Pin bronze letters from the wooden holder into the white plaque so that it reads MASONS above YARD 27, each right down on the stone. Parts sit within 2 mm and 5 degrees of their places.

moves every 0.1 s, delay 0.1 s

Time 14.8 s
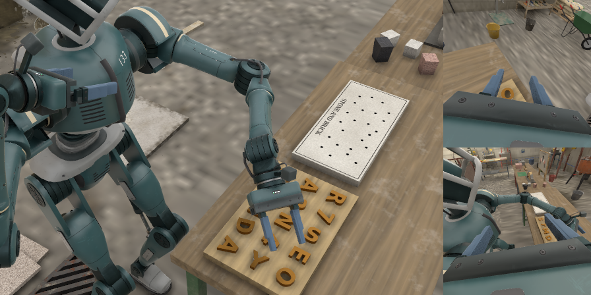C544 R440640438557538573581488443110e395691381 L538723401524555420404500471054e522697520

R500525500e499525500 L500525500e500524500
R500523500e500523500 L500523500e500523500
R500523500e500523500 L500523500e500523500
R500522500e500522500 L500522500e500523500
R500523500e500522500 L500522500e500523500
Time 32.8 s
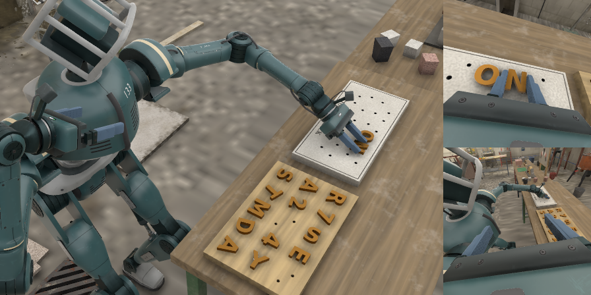C544 R440664438557538573581487443110e395715381 L607754513570555454445501416038e516718591

L500501500500501501507
L501501500500500500500
hold
L500496500
L499487500
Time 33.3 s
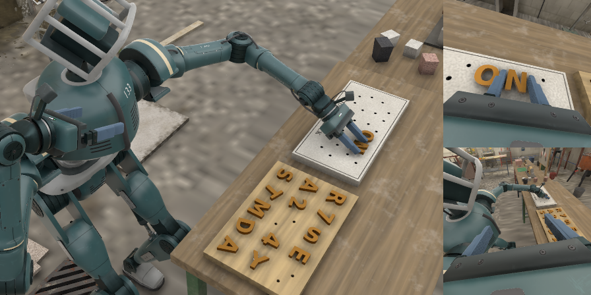C544 R440664438557538573581488443110e395715381 L607754513569555454445500417045e516718591

L496480492500498501500
L489480480501496501500
L483486467501494502500
L477493458501492503500
L474498454501490503500e516505468
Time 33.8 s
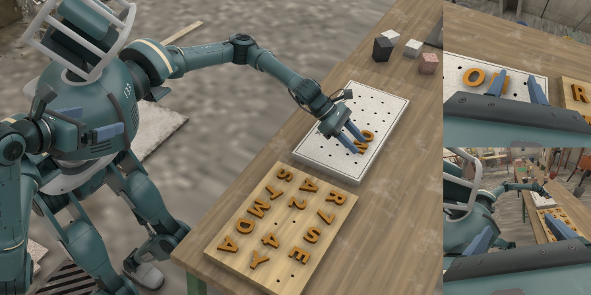C544 R440664438557538573581488443110e395715381 L603747506570557458449500414045e518717588

L474499453501490503500e517505461
L474500452501490503500e516505457
L474501452501490503500e514505453
L473500452501491503500
L474500453501491503500
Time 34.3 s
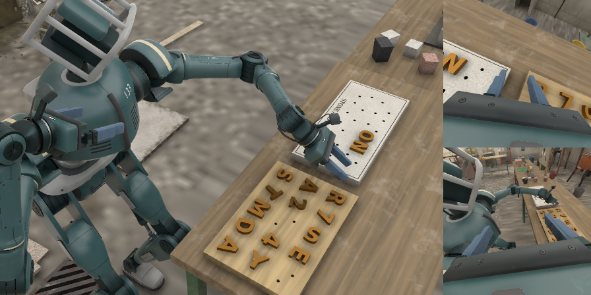C544 R440664438557538573581488443110e396715381 L587747478573563474467499406045e526720566

L474500453501490503500
L473500453501490503500
L473500453501490503500
L474500453501491503500e491490440
L474501453501491503500e487482442
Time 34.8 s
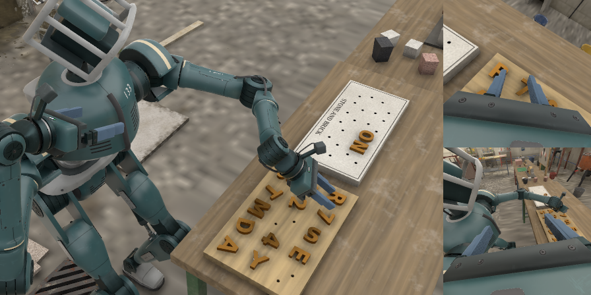C544 R440664438557538573581488443110e396715381 L572747452572568489485500401045e527721536

L475500456501491503500e483478445
L479503464500493502500e482487454
L488508478500496501500e487497473
L494511490500498501500
hold
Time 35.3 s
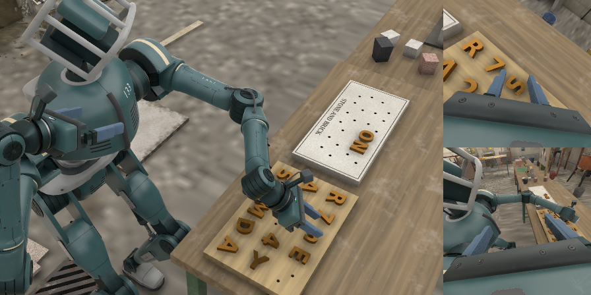C544 R440664438557538573581487443110e395715381 L562750434570571499497501400045e519714510

L500501499
hold
hold
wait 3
L498504500500500500510
L497509500
